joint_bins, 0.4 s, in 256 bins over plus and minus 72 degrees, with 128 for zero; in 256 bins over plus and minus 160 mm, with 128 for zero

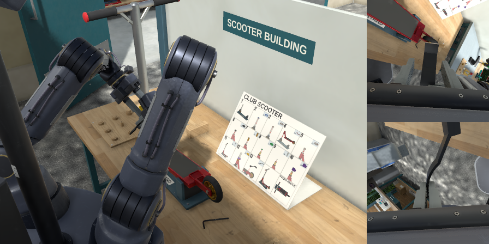R joints -5 24 10 113 29 39 -172, 410 3 1078, 3 69 -72, -27 -69 -67, 4. L joints -52 61 -80 96 -99 -94 -39, 485 34 1084, 0 -71 -71, 0 -71 71, 51. Torso joints 580. Base. Camera -408 -602 1723, 74 40 -54, 45 -89 -5

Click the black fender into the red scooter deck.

140 130 145 129 121 127 127 9 128 128 128 128 128 128 128 117 129 128 128 128
